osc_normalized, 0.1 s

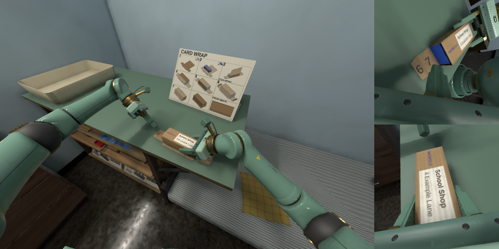R 510 72 31, 29 76 -58, 93 -35 1, 62. L 566 230 64, -24 -72 -65, -80 -24 55, 0. Base. Camera 200 15 456, 70 13 -70, 18 -98 0

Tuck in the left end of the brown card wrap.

[0.000, 0.000, 0.000, 0.000, 0.000, 0.000, -0.04, 0.017, 0.039, -0.039, 0.079, 0.145, 0.140, 1.00, 0.000, 0.000, 0.000]
